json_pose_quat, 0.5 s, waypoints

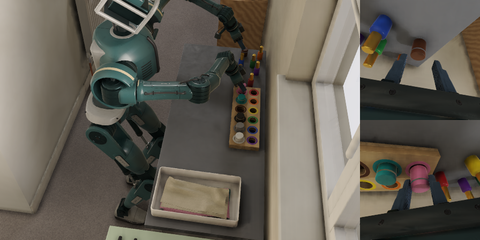R 514 168 60, 43 20 -88, -41 91 1, 33. L 483 462 74, 44 17 -88, -34 94 1, 50. Base. Camera 491 -1268 1399, -12 65 -75, 98 19 0
{"right": {"position": [0.514, 0.168, 0.060], "rotation": [0.237, -0.202, 0.949, 0.054], "gripper": 0.033}, "left": {"position": [0.483, 0.462, 0.074], "rotation": [0.238, -0.169, 0.955, 0.047], "gripper": 0.050}, "base": [0.000, 0.000, 0.000]}

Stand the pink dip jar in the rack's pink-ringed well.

{"right": {"position": [0.514, 0.167, 0.048], "gripper": 0.000}}
